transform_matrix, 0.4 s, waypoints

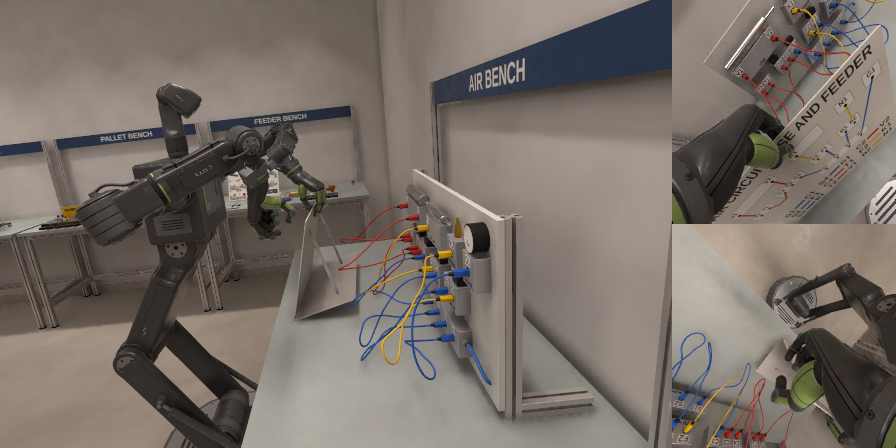R 375 -364 321, 67 28 -69, -73 12 -67, 15, tips 17 26 107, 17 68 108, 6 44 74, -10 40 66, -21 39 60. L 416 -1 272, -3 2 -100, -94 34 3, 0, tips 18 -42 123, 22 -55 124, 6 -51 125, -12 -48 120, -27 -63 108. Base. Camera 499 -1271 554, -1 97 -25, 99 -2 -11
right matrix: 0.107 -0.732 0.673 0.375 -0.954 0.115 0.278 -0.364 -0.281 -0.672 -0.686 0.321; gripper: 0.015; thumb: 0.017 0.026 0.107; index: 0.017 0.068 0.108; middle: 0.006 0.044 0.074; ring: -0.010 0.040 0.066; little: -0.021 0.039 0.060
left matrix: -0.341 -0.940 -0.028 0.416 -0.940 0.340 0.015 -0.001 -0.004 0.032 -0.999 0.272; gripper: 0.000; thumb: 0.018 -0.042 0.123; index: 0.022 -0.055 0.124; middle: 0.006 -0.051 0.125; ring: -0.012 -0.048 0.120; little: -0.027 -0.063 0.108
base: 0.000 0.000 0.000

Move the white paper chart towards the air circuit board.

right matrix: 0.107 -0.732 0.672 0.375 -0.954 0.114 0.277 -0.364 -0.280 -0.671 -0.686 0.321; middle: 0.006 0.044 0.075
left matrix: -0.340 -0.940 -0.027 0.466 -0.940 0.340 0.015 0.000 -0.005 0.030 -1.000 0.256; thumb: 0.011 -0.074 0.104; index: 0.020 -0.034 0.114; middle: 0.005 -0.041 0.119; ring: -0.011 -0.044 0.118; little: -0.027 -0.064 0.108
